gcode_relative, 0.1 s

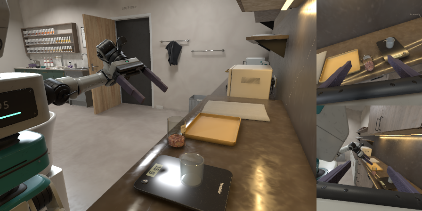R 262 -91 336, 35 93 -7, 93 -36 -1, 128. L 451 329 191, 81 -8 -58, -15 -99 -7, 128. Camera 766 -261 339, -43 86 -28, 90 44 -2

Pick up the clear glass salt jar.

T2 G91 G1 X4.6 Y1.0 Z-5.5 A-0.8 B2.8 C2.7 S128.0
